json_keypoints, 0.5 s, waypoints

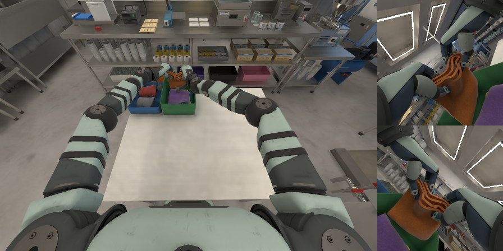R 765 35 970, 60 25 -76, 74 18 65, 9, tips 12 30 103, 18 51 105, 3 51 105, -11 47 102. L 778 90 967, 44 -47 -76, -61 47 -64, 7, tips 13 -26 105, 19 -46 106, 3 -45 106, -10 -39 103. Base. Head 0 56. Camera 128 1 1410, 56 0 -83, 0 -100 0
{"right": {"points": [693.2, 4.5, 1060.5, 754.8, 32.3, 960.4, 776.0, 37.5, 978.9], "thumb": [12.1, 30.0, 103.3], "index": [17.7, 51.2, 104.9], "middle": [3.3, 51.2, 104.9], "ring": [-10.5, 47.2, 102.5]}, "left": {"points": [724.9, 146.3, 1058.3, 770.2, 95.8, 958.4, 786.4, 83.4, 975.6], "thumb": [13.4, -26.4, 105.3], "index": [19.1, -46.2, 106.2], "middle": [3.0, -45.3, 106.4], "ring": [-10.3, -38.8, 102.5]}, "base": [0.0, 0.0, 0.000], "head": [0.000, 0.976]}

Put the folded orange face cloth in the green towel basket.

{"right": {"points": [660.0, -6.5, 1037.4, 708.1, 29.6, 933.0, 724.0, 34.7, 944.1], "thumb": [14.1, 38.0, 100.7], "index": [17.3, 45.1, 103.0], "middle": [3.4, 49.7, 104.1], "ring": [-10.4, 47.5, 101.8]}, "left": {"points": [672.4, 138.4, 1036.5, 711.9, 93.4, 932.0, 726.5, 85.2, 942.9], "thumb": [13.6, -42.0, 100.5], "index": [17.4, -36.1, 102.3], "middle": [3.7, -39.4, 103.8], "ring": [-9.8, -36.8, 101.6]}, "base": [-0.1, -0.1, 0.000]}
